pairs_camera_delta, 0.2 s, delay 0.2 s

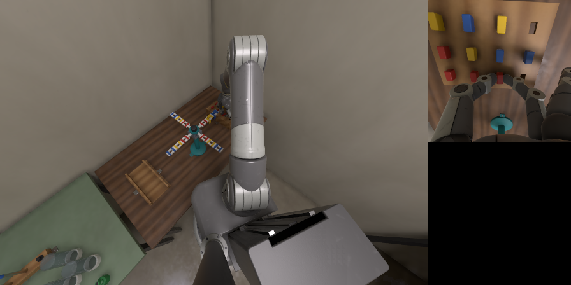R 73 -209 1025, -3 48 88, 75 59 -30, 9, tips 0 -17 176, 30 124 158, 0 16 177, -30 124 158. Base. Camera 868, 0 -50 -86

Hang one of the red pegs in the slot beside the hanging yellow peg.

position x=-1 y=-11 z=-19 rotation rx=-1.4 ry=+1.0 rz=-0.6 grip=-9 thumb thumb_x=+0 thumb_y=+22 thumb_z=-11 index index_x=+0 index_y=-13 index_z=+10 middle middle_x=+0 middle_y=-33 middle_z=-17 ring ring_x=+0 ring_y=-13 ring_z=+10 | base forward=+0 left=+0 turn_left=+0.0
